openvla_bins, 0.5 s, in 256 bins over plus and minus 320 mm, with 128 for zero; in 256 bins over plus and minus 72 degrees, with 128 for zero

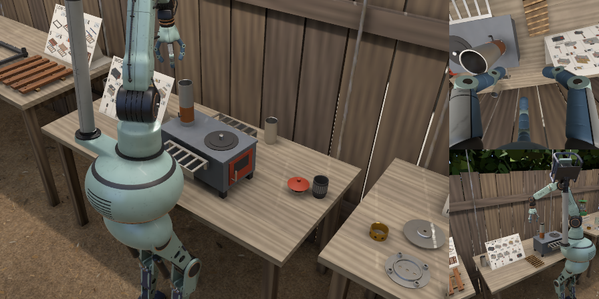R -218 -368 1897, 5 81 58, -18 -56 81, 71, tips 0 -44 147, 38 22 147, -38 21 147. Base. Camera 1902, 0 -81 -58

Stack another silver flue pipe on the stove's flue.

117 129 151 128 135 131 129 128 128 128 128 128 128 128 128 128 128 128 128
